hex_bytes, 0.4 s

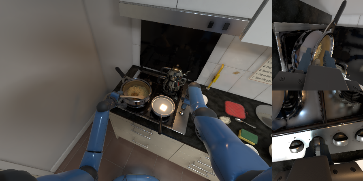R 385 824 530, 0 100 0, 41 1 91, 16. L -114 682 532, 28 53 80, 33 -84 43, 35. Base. Head 0 50. Camera 911, 0 77 64, 100 0 0

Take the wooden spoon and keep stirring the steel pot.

800800800800800800FEF80080380380880C817FF6800800800800800
